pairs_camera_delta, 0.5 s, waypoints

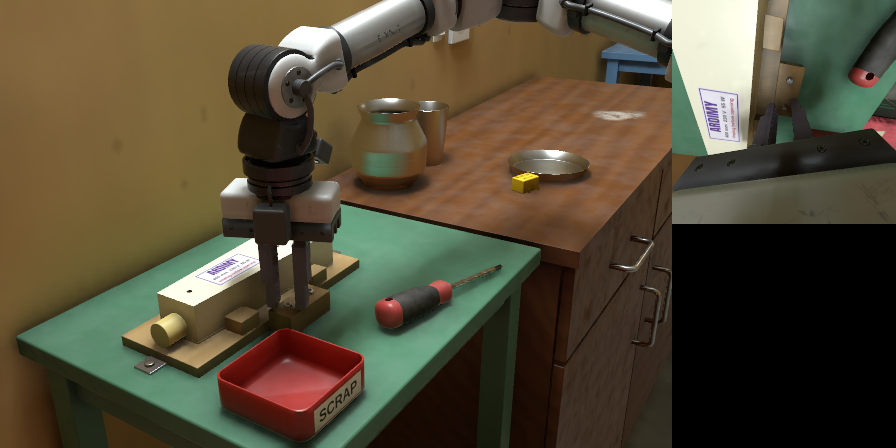R -51 74 758, 3 92 39, 98 5 -20, 20. Base. Camera 1179, -3 -92 -39

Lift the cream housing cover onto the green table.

position x=-18 y=-38 z=-7 rotation rx=+0.0 ry=+4.6 rz=+1.7 grip=+40 | base forward=+0 left=+0 turn_left=+0.0
